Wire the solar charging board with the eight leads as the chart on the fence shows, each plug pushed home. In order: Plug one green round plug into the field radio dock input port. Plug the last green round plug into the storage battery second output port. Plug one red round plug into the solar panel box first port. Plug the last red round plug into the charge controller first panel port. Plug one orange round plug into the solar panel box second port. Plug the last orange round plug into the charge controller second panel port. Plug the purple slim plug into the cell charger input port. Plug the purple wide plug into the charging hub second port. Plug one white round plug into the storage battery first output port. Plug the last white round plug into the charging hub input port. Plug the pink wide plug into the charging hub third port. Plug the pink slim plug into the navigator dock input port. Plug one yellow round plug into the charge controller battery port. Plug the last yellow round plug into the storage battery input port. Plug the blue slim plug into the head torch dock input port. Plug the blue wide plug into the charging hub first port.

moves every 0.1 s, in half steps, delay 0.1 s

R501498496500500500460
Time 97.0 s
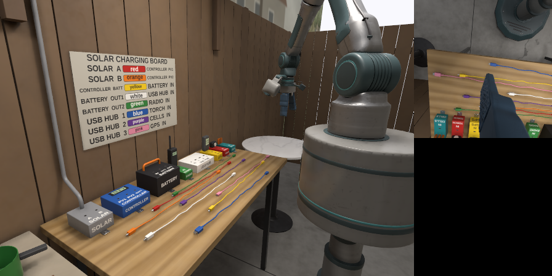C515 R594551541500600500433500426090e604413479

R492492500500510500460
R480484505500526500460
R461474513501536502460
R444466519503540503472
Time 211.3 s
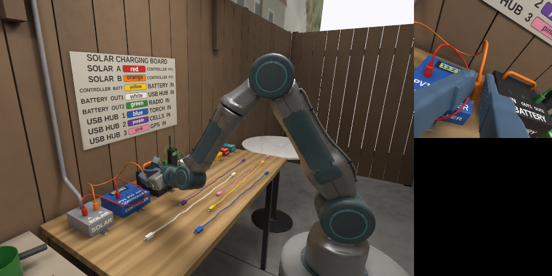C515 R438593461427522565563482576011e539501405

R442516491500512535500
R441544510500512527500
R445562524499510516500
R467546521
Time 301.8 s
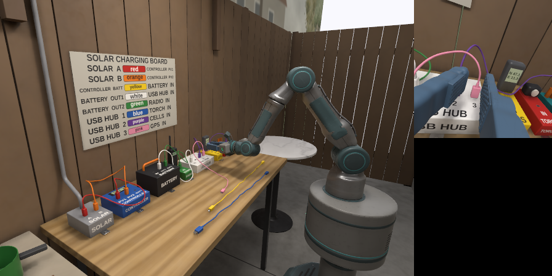C515 R505595564427515567568500574022e599505510

R504500437481474474500
R504504437481474474500
R505502435483474474500
R503504432483474472500
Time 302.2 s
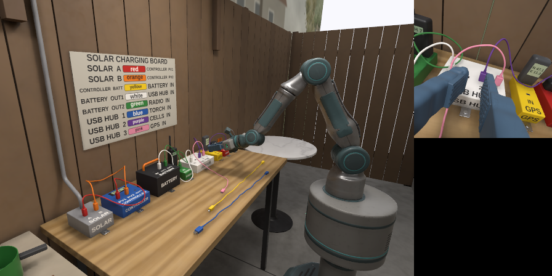C515 R505596551422537550554500584022e612497507

R505502433485472473500
R505502435487472473500
R506502435487472473500
R507502433488472471500
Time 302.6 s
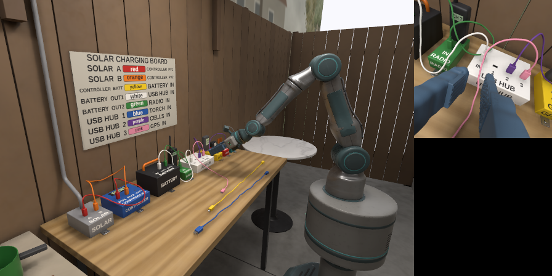C515 R505597537423556531537500593022e620493504

R506502435489472472500
R506502435491472472500
R506500435491472472500
R506498437494472471500
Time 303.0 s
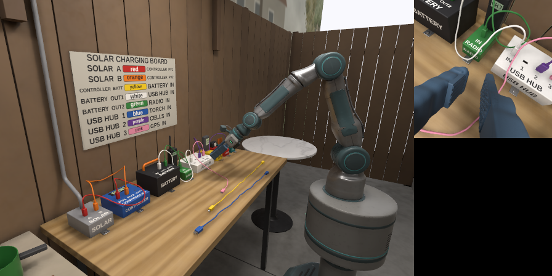C515 R505598524431572512518501598022e623492503

R508498438496470472500
R509500440496470472500
R509500442496472472500
R508500444496472472500
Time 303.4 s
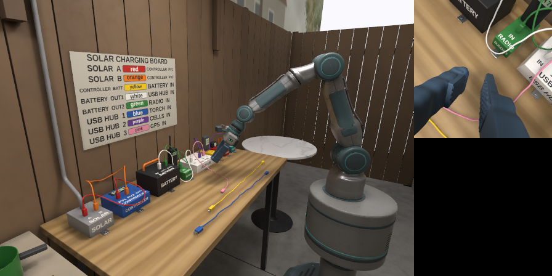C515 R506598511446584497498503600022e621493502

R509500446496472472500
R510500451498472472500
R510500451498472470500
R510500453500472471500
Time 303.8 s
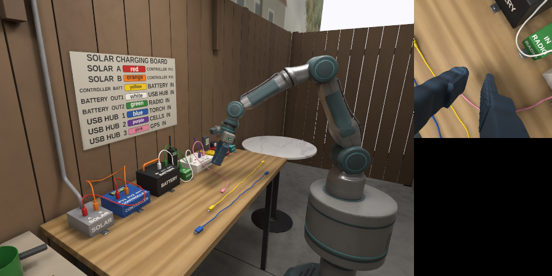C515 R507599501466593486479507598022e615495501

R509500457500472471500
R510500457502472471500
R511498462503472470500
R511498464503474470500
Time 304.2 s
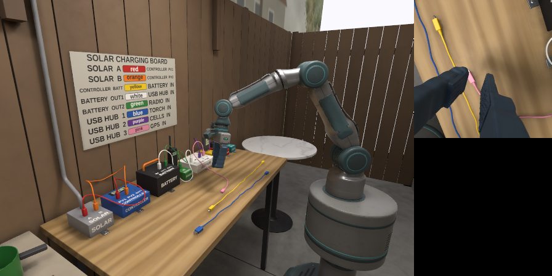C515 R509600491490598483462512592022e605500500

R509498469503476470500
R510498474503476468500
R511496482504470472500
R509498492496442486500
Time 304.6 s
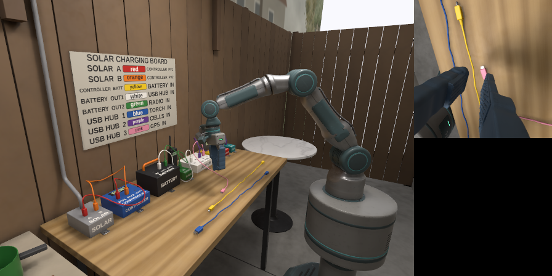C515 R510600485515598485450520584022e594508497

R505496497484410504500
R504498501475392514500
R502496501475388515500
R502498501475388515500
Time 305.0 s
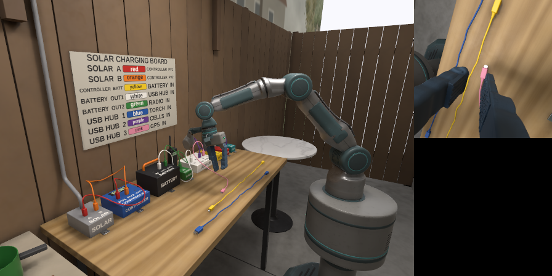C515 R511600485521597487410524536022e589512495

R502498499475390515500
R504498499473390515500
R502496501475388515500
R502496501475388515500
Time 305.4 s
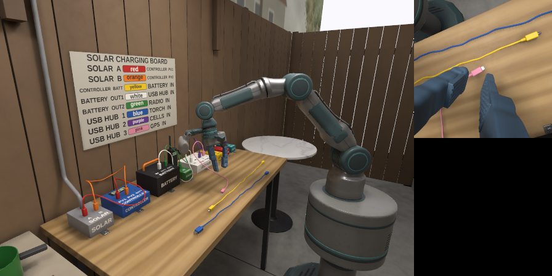C515 R511600484521597487411513457022e589512495

R502498501475388515500
R504498501475390514500
R504496501475390514500
R502496499475388514500
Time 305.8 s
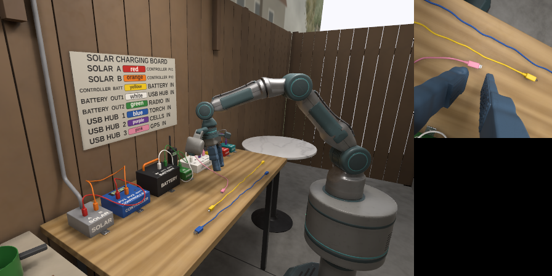C515 R510600485521597487459496409022e589512495

R502496501475388515500
R502498501475388515500
R504498501475388514500
R502498501475388514500
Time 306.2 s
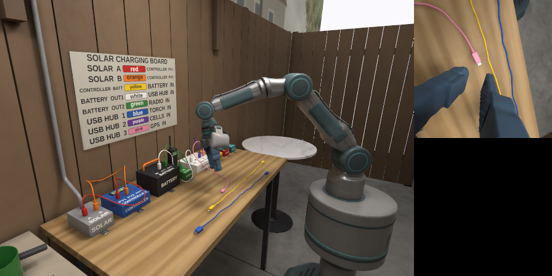C515 R510600485521597487537480409022e589512495

R502498499475396514500
R504496501485432508500
R504496501
hold
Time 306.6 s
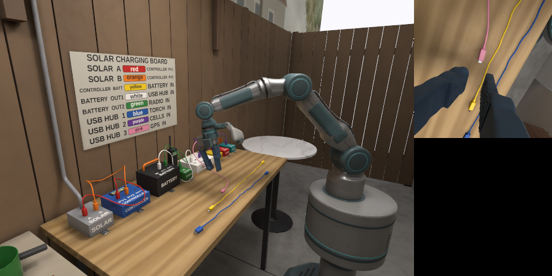C515 R510600485521597487588475459022e589512496

R502498499500502500500
R506504500
R521534506498500501500
R536566511498498501500
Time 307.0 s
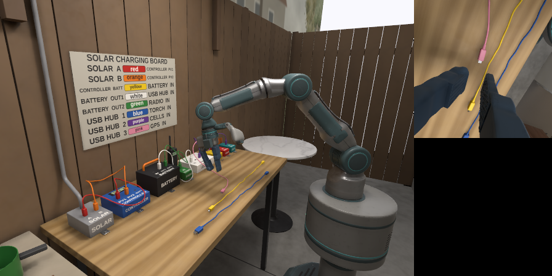C515 R511600484521597487587475458022e589512495

R544584513498498501500
R543584510
R531572509
R516554509
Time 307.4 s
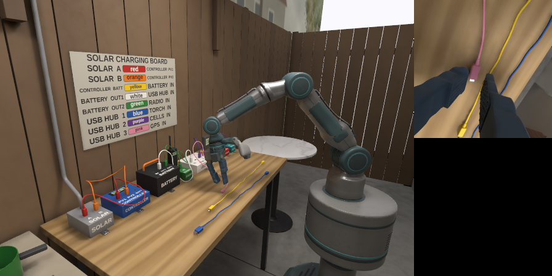C515 R518616487521597486588475460022e590511497

R505536506
R501524502499500502500
R502514501
R504510501
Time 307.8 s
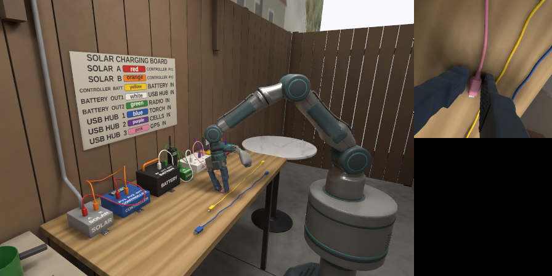C515 R520625488520597485588475460022e588513497

hold
R504504499
R504506499499500498478
hold
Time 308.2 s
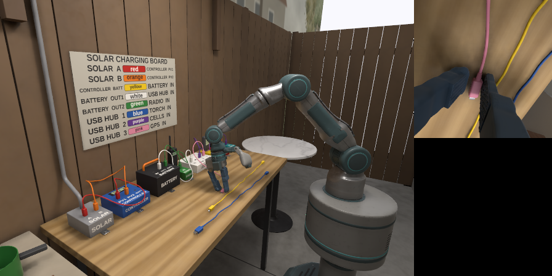C515 R520626488519597486588476460021e588513497

hold
hold
R504502499500500500500
hold
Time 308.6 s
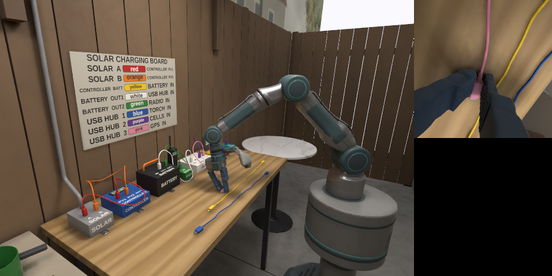C515 R519626488520597485588475460012e588513497

hold
hold
R506488500
R506470500
R504444499
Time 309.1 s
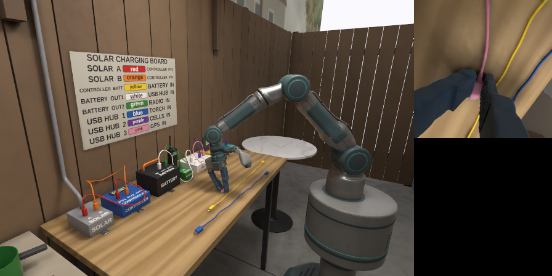C515 R520625488520597485588475460012e588513497

R502432501502500501500
R500438508510494507500
R497454518521488514500
R497466530529486521500
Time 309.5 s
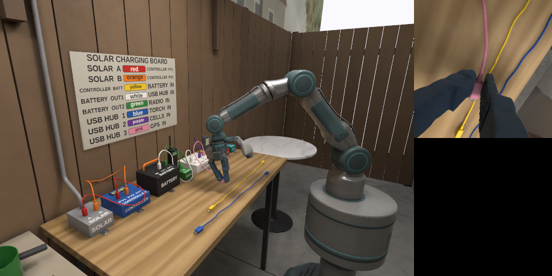C515 R520614489517598490590480461012e593509497

R496474541532488520500
R496482551534488520500
R494488555534486518500
R495488559534484518500
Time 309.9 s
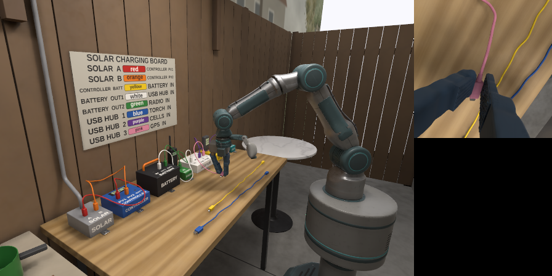C515 R519610496506599510594498466012e601503494

R495488565533484516500
R494486569533484516500
R494486571533484516500
R493486575533482516500
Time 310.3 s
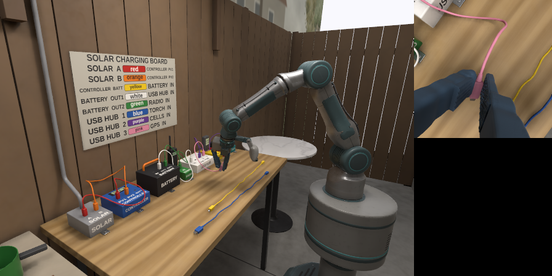C515 R517608511490593535597517481012e606500494

R493488579533480514500
R494486586533480510500
R493484588533482508500
R493484590535482508500
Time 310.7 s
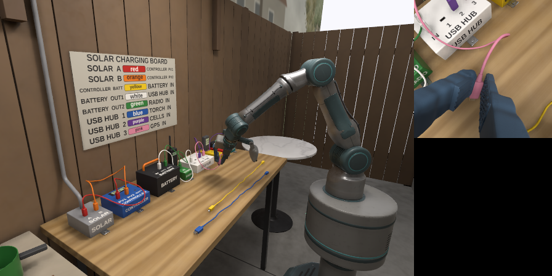C515 R516605527477582552596527500012e609498495

R494484592536482506500
R495482594537482502500
R495482596537484501500
R493484594537484501500
